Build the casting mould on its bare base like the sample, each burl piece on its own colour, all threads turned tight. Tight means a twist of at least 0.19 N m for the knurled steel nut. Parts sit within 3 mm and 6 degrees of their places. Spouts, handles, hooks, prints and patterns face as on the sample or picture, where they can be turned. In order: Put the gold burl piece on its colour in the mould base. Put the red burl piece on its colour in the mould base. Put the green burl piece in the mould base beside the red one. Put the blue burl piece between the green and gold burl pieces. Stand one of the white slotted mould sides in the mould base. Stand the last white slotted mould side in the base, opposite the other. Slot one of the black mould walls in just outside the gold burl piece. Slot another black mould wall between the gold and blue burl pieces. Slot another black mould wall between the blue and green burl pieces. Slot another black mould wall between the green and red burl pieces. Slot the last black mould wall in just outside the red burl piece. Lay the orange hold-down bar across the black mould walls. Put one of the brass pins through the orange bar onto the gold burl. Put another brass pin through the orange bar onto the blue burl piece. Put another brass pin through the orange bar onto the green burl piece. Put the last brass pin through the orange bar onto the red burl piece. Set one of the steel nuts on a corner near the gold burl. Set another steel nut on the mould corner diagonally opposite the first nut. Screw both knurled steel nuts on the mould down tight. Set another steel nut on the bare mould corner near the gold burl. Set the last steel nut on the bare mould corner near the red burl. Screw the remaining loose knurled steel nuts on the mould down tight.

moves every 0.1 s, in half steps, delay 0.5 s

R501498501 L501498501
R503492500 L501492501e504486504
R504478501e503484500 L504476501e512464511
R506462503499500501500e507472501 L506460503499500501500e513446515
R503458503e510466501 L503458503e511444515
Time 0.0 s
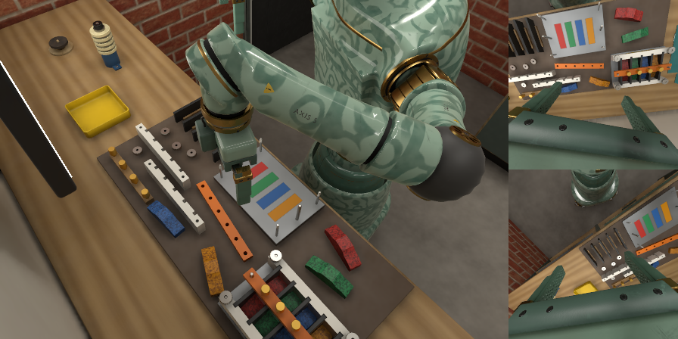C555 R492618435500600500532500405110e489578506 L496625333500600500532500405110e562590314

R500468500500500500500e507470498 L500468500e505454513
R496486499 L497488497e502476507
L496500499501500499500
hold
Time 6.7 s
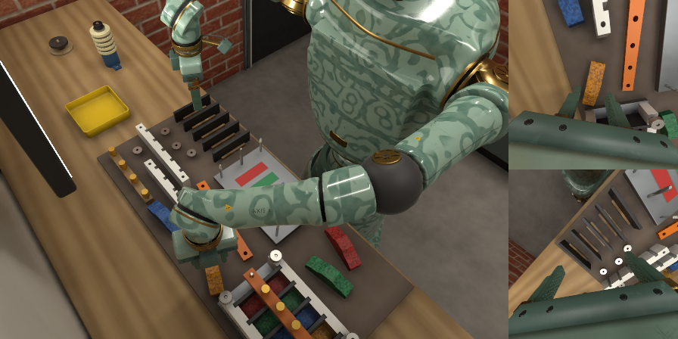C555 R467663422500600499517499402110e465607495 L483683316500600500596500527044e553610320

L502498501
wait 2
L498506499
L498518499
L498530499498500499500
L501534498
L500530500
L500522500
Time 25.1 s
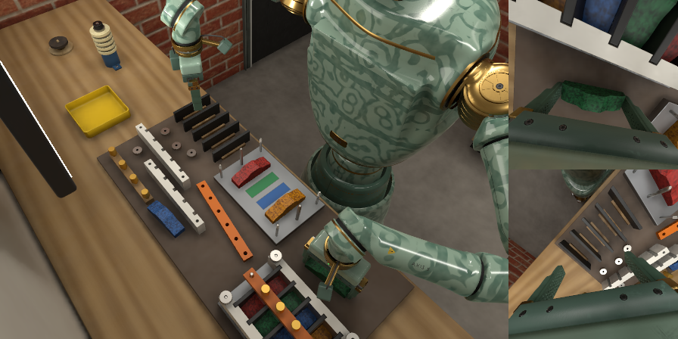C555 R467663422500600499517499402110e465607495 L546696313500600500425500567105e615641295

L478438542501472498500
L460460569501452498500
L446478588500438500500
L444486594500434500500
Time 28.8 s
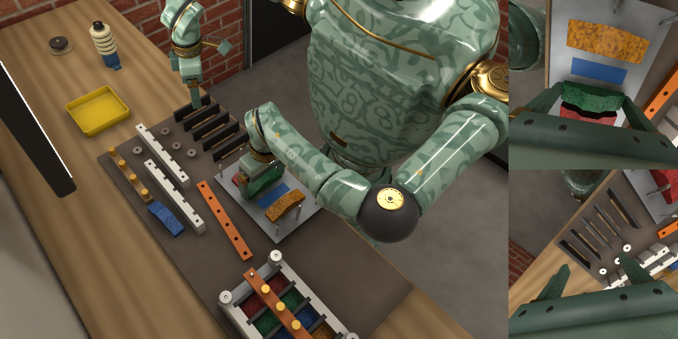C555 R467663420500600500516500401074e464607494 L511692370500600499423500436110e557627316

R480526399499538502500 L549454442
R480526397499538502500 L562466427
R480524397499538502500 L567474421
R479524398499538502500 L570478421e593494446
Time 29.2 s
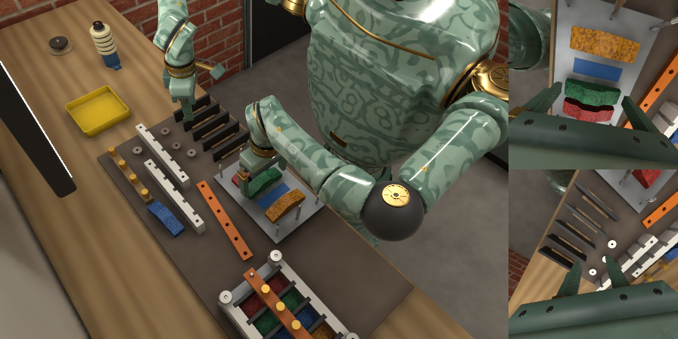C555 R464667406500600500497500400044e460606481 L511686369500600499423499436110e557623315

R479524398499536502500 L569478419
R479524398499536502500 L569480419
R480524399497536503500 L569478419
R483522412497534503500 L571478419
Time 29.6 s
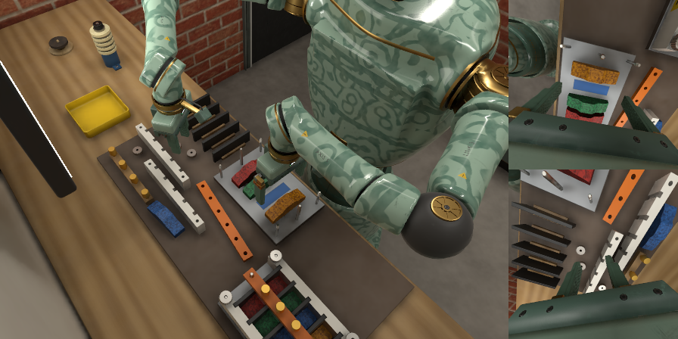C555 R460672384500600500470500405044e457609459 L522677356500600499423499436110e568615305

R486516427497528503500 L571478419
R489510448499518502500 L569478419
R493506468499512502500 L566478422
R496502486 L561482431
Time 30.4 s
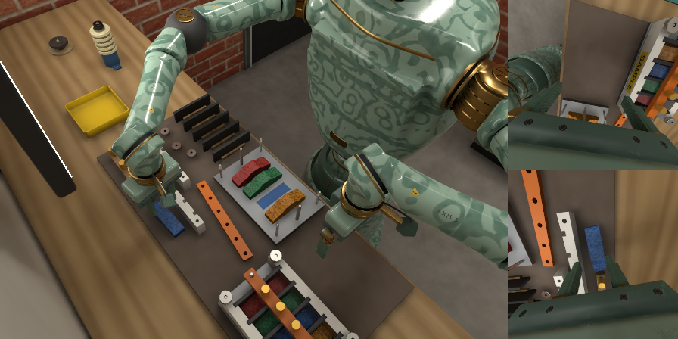C555 R454682349501600501431501427044e468617420 L551667322500600500423500436110e613612291

R500498500 L504500495500500500500
hold
hold
L500498503
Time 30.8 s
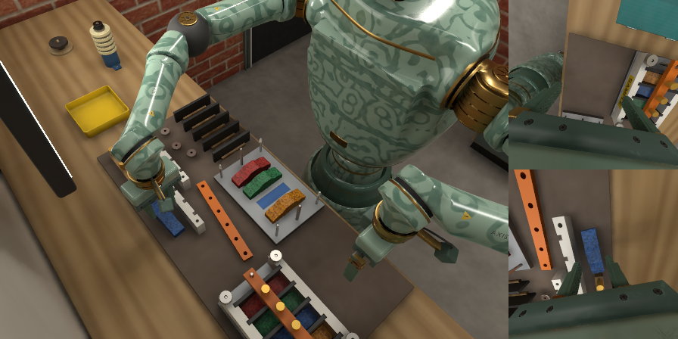C555 R453682347500600500430500428044e470618418 L560664312500600500423500436110e629613293

hold
hold
hold
R500498503
hold
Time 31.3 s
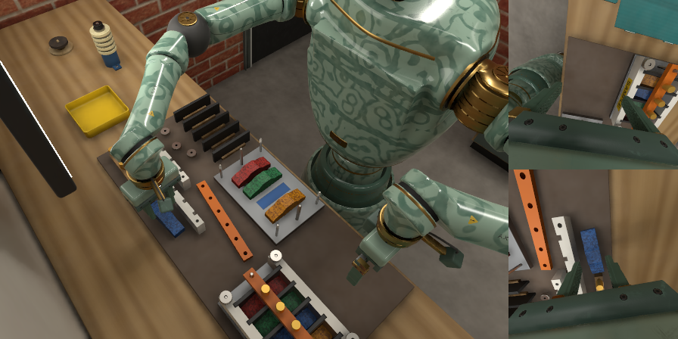C555 R453682347500600500430500428044e470618418 L561664310500600500423500436110e630613293

hold
hold
R501508498498500499500
R500518497
R500530497
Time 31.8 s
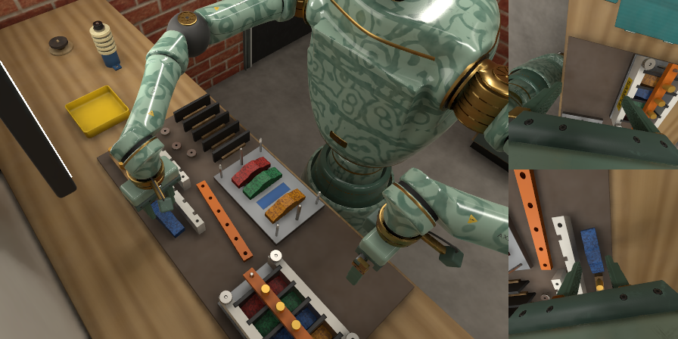C555 R453682348500600500430500428044e470618418 L561664311500600500423500436110e630613293

R500536500
R500532500
R500522500
R500510500
R502502501
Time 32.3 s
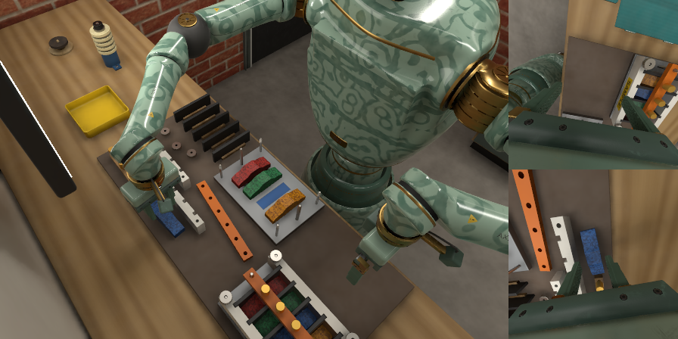C555 R453683347501600499430500428044e470619418 L561664311500600500423500436110e630613293

hold
hold
R500498500500500500481
hold
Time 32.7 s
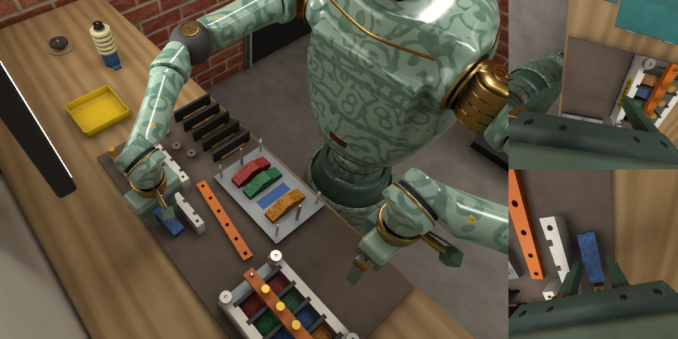C555 R453690347501600499430500428044e471623417 L561664311500600500423500436110e630613293

hold
hold
R502498501500500500495
R503488500
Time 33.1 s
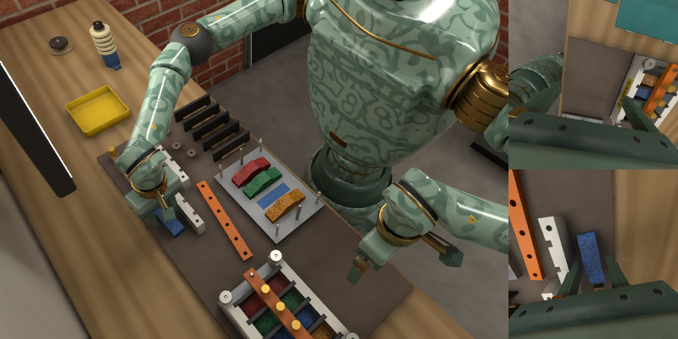C555 R453691347500600499430500428044e471623417 L561664311500600500423500436110e630613293

R503478497
R511470483
R520470473
R519486474
R513504482
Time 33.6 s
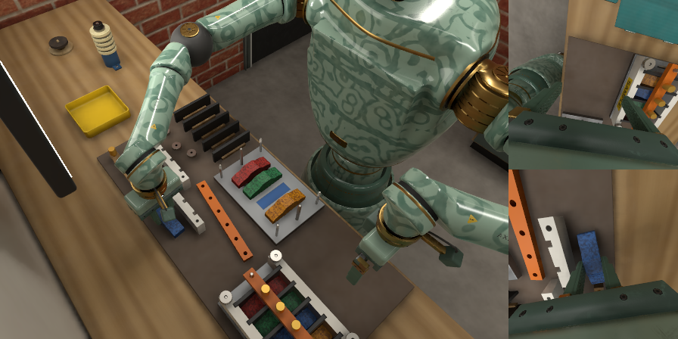C555 R453690347501600499430500428029e471623417 L561664311500600500423500436110e630613293

R506510492
R501508498
R500504500
hold
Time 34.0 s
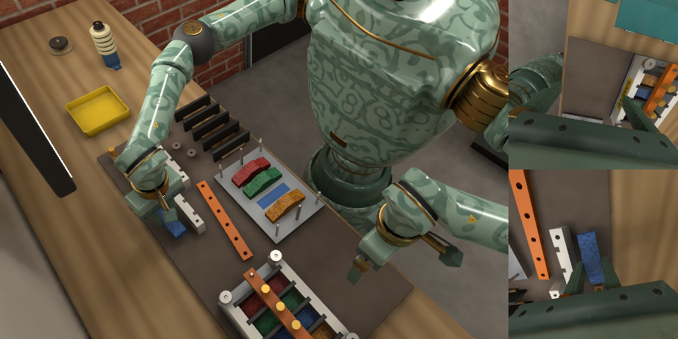C555 R456685343501600499430500428029e473621414 L561664311500600500423500436110e630613293

hold
hold
R502506501
R502514501
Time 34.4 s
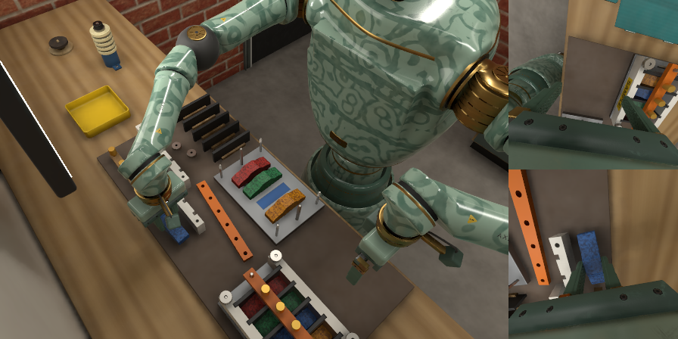C555 R457687341501600499430500428029e475622411 L561664311500600500423500436110e630613293

R502516501
R502514501500498500500
hold
hold
R499500502
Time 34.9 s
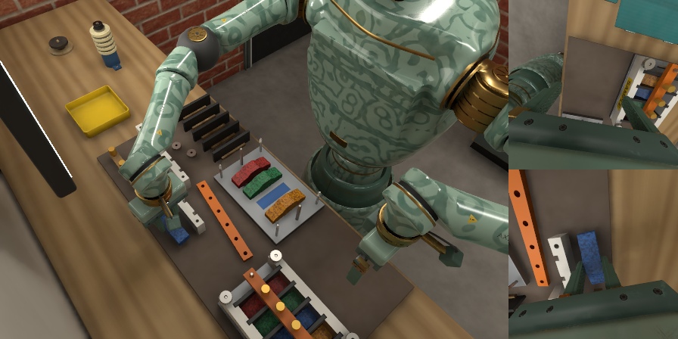C555 R457688341501600499430500428029e475622411 L561664311500600500423500436110e630613293

hold
R500500500500500500513
hold
R502500501
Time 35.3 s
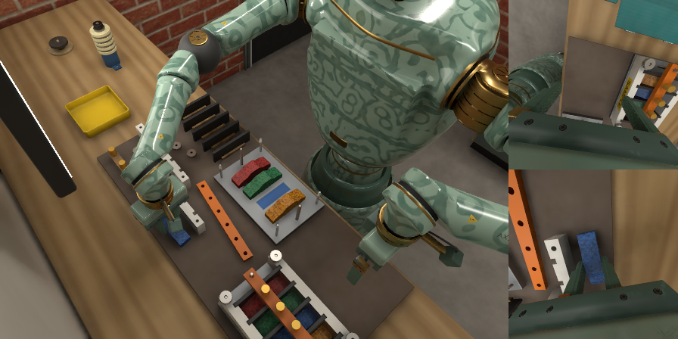C555 R457691341501600499431500428029e475624411 L561664311500600500423500436110e630613293

hold
hold
R500490500
R500478500500502500500
R502458501500508500500
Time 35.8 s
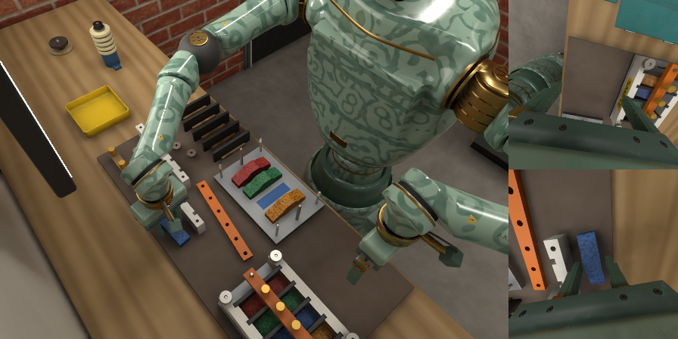C555 R457691341501600500431500428042e476624411 L561664311500600500423500436110e630613293

R502446501500520500500
R502456501500546500500
R500474500500572500500
R500490500500584500500
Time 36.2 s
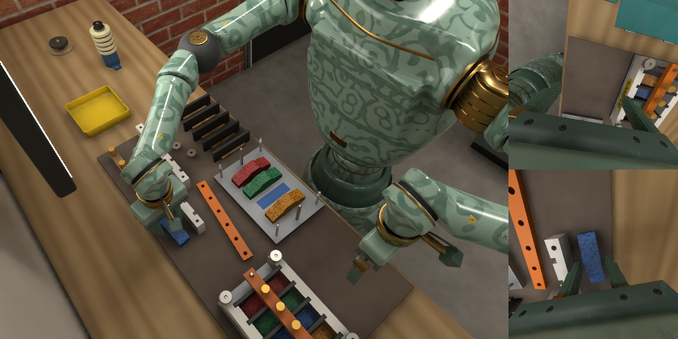C555 R457690341501600500431500428042e475624411 L561664311500600500423500436110e630613293

R500496500500586500500
R502498501500586500500
R502496501500586500500
R502496501500586500500
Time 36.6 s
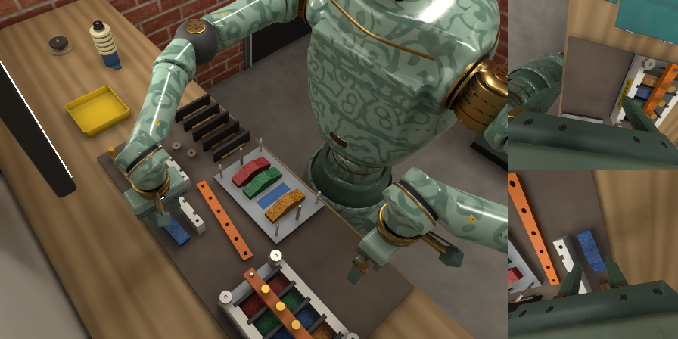C555 R457681341501600500415500447042e474618412 L561664311500600500423500436110e630613293

R502500501500584500500
R502506501500572500500
R500512500500558500500
R500516500500536500500
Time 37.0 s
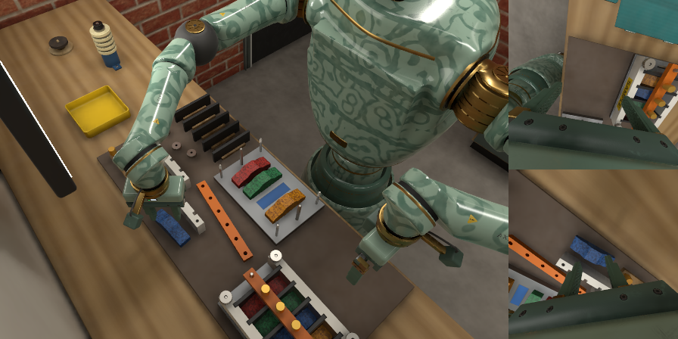C555 R457680341501600499400501508042e474619412 L561664311500600500423500436110e630613293

R502518501500516500500
R502512501
hold
hold
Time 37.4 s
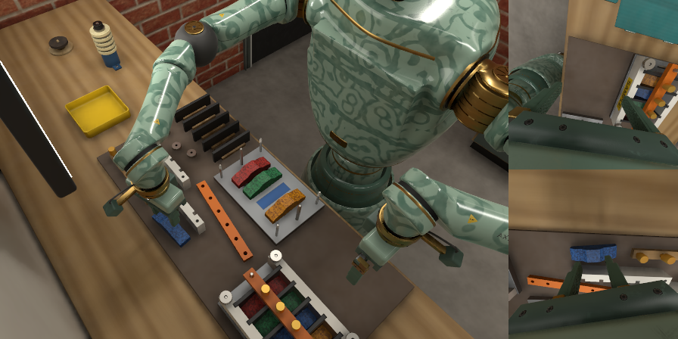C555 R457681341501600499420502560042e474620412 L561664311500600500423500436110e630613293

R500498500499498502540
R500498500499500502540
R502498501500500500540
R502498501500500500528
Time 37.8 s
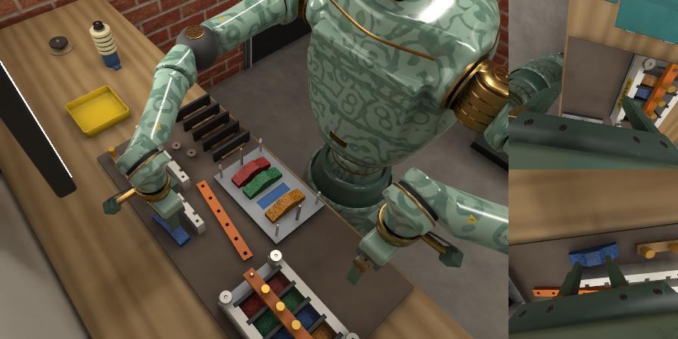C555 R457684341502600499428502570042e474622412 L561664311500600500423500436110e630613293

hold
hold
R499502502
R499510502
R500522503500498500500
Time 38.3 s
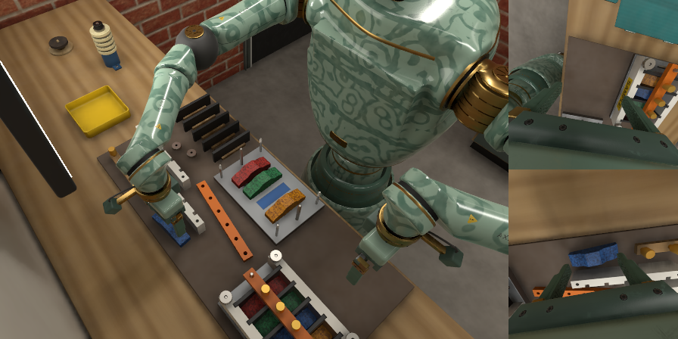C555 R457684341501600499428502569094e474622412 L561664311500600500423500436110e630613293

R502534501
R500542500
R500538500
R502528501
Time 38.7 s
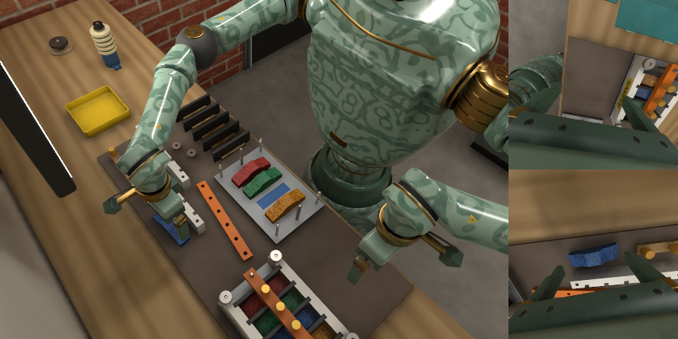C555 R457684341501600499428502569110e474622412 L561664311500600500423500436110e630613293

R502512501
hold
R500500500
hold
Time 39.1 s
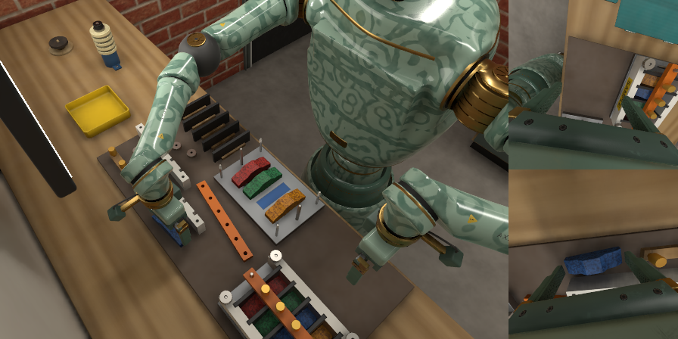C555 R457692341501600499427502569110e475626411 L561664311500600500423500436110e630613293

hold
R502498501500500500490
hold
hold
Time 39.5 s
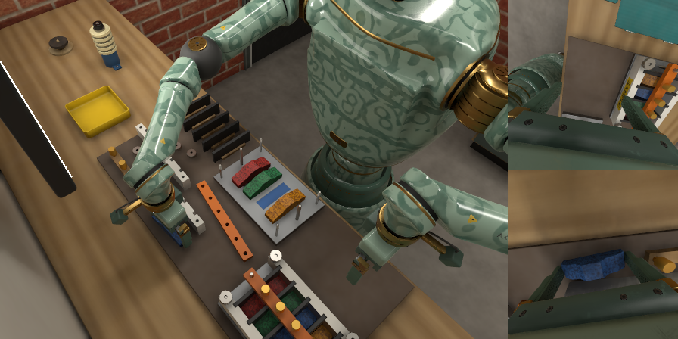C555 R457694341501600499427502569110e476628411 L561664311500600500423500436110e630613293

hold
R500496500500500500494
R500488500
R502474501
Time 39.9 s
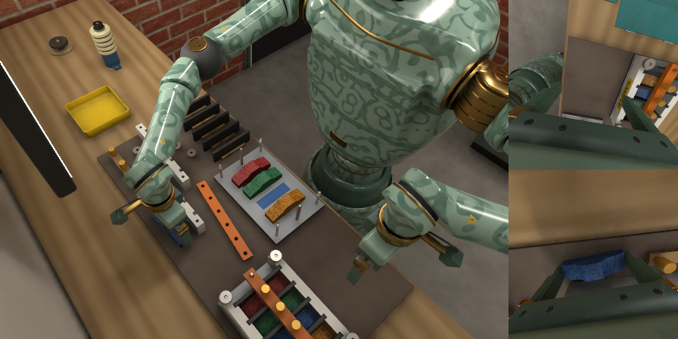C555 R457695341501600499427502569105e476628411 L561664311500600500423500436110e630613293

R500452503
R503434503500498500500
R522430508500486500500
R545438515500470500500
R572460527501452498500e475480536
R591482532501438498500
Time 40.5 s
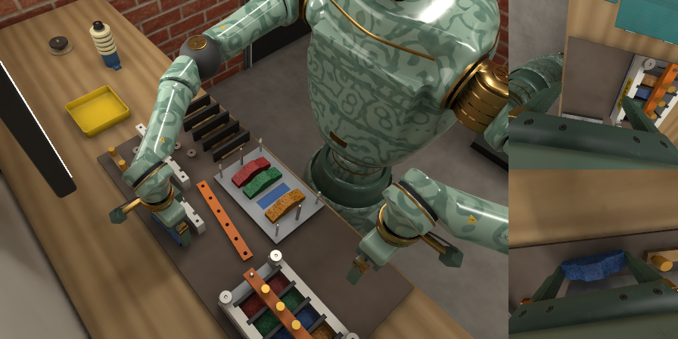C555 R457692341501600499427501569105e475627411 L561664311500600500423500436110e630613293

R599494534501432498500
R602498534501430498500
R602496534501430498500
R602496534501430498500
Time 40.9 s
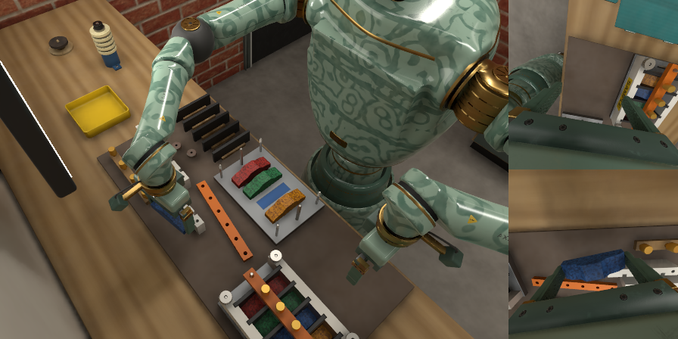C555 R461679343500600499420501560105e471618416 L561664311500600500423500436110e630613293

R604496536501430498500
R602496534501432498500
R601498533501432498500
R595508531501436498500
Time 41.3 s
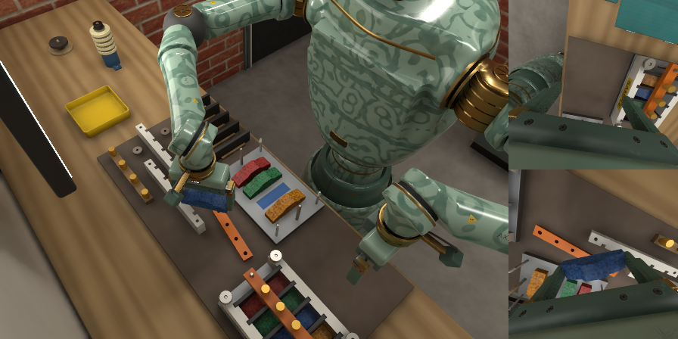C555 R481676350500600499401500517105e467616422 L561664311500600500423500436110e630613293

R567530523498454499500
R538550514498474499500
R516548506
R506534502501496498500
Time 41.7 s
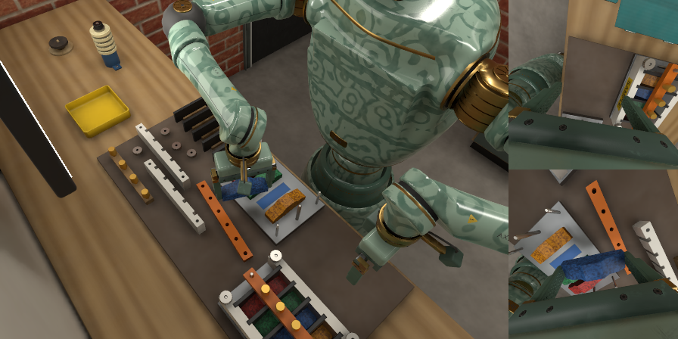C555 R502675357500600499406500467105e468614421 L561664311500600500423500436110e630613293

R502520501
R502512501500500500500
hold
R500500500
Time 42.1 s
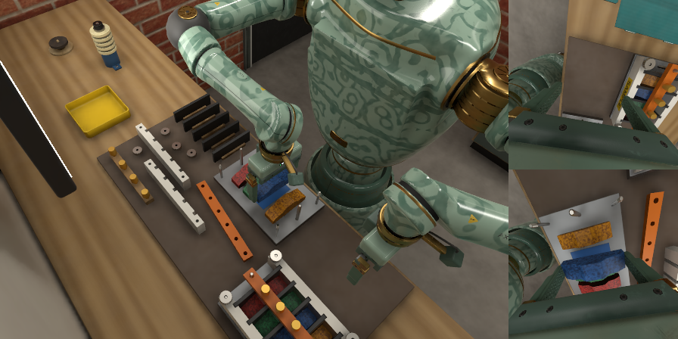C555 R517681362500600499423500437105e470616418 L561664311500600500423500436110e630613293

hold
hold
R502506501
R502512501
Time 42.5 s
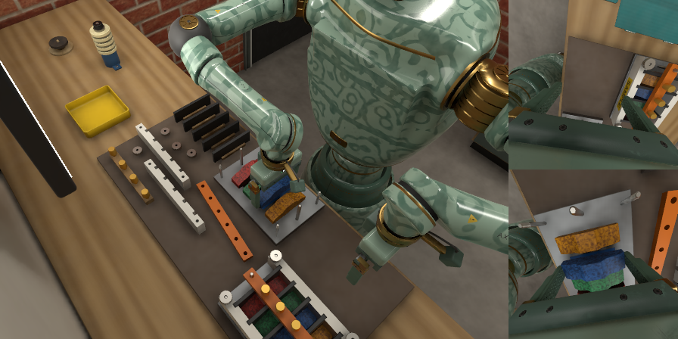C555 R517687362501600500424500435105e471619417 L561664311500600500423500436110e630613293

R500516500497500500500
R500514500
R502508501500500500500
R502502501
hold
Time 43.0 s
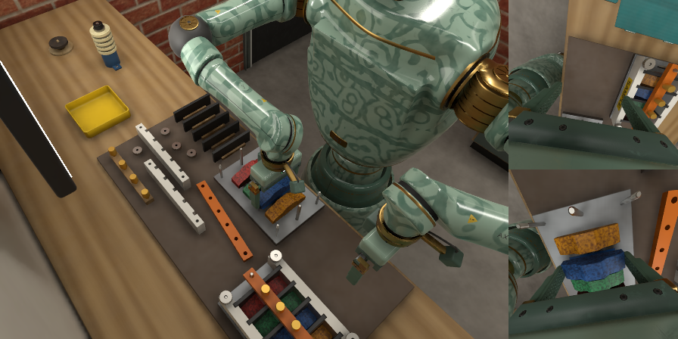C555 R517687362501600500424500436105e471620417 L561664311500600500423500436110e630613293

hold
R500500500500500500510
hold
hold
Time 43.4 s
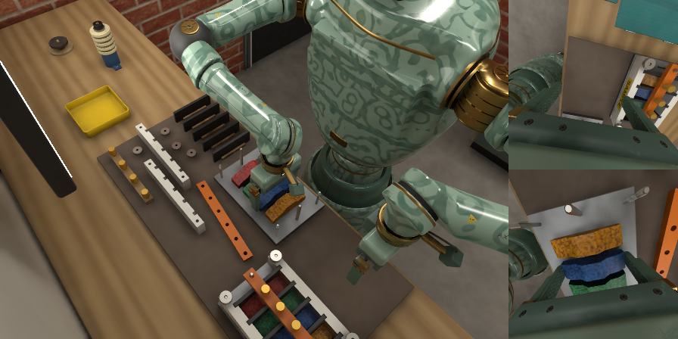C555 R517690362501600499424500435105e471622417 L561664311500600500423500436110e630613293

hold
R502492501
R502482501
R497464500
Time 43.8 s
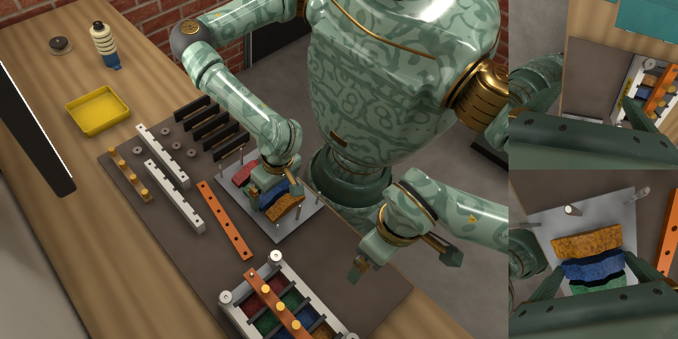C555 R517691362501600499424500435110e471622417 L561664311500600500423500436110e630613293

R492444501
R467440498
R433456496e479476534
R405474495
R393488493
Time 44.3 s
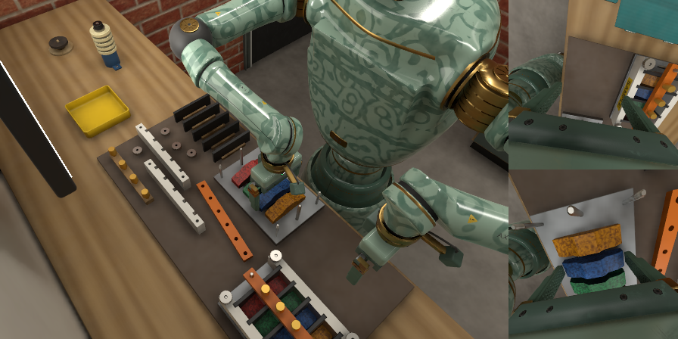C555 R518688362501600499424500435110e471621417 L561664311500600500423500436110e630613293

R389494492
R389494492
R389494492
R389496492
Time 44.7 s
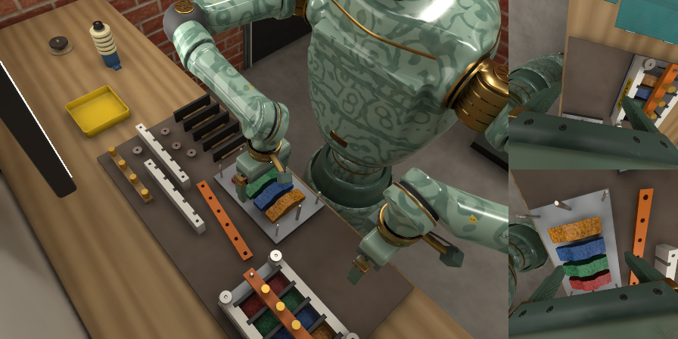C555 R507678361501600499424500435110e468614421 L561664311500600500423500436110e630613293

R396500493
R410504495
R436512495
R466520497
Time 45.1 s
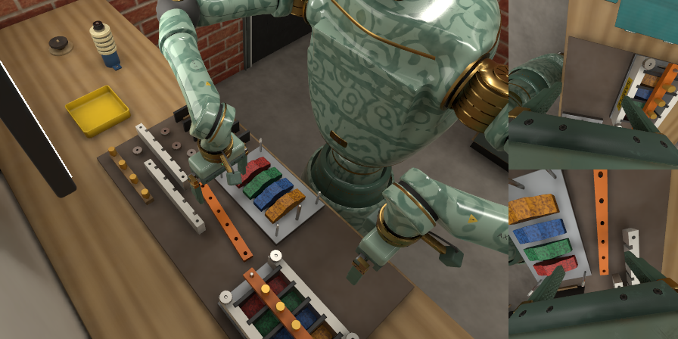C555 R484676359501600499424501435110e464612429 L561664311500600500423500436110e630613293

R490518499
R499508502
hold
hold
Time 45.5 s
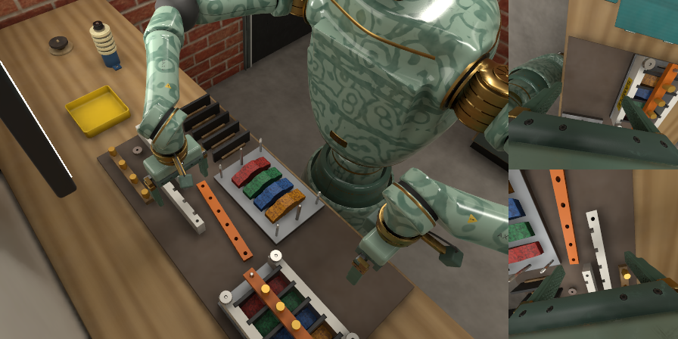C555 R463676358501600499424501435110e463612430 L561664311500600500423500436110e630613293

hold
R501506498500500500460
R501516498499500502460
R500528500499500502460
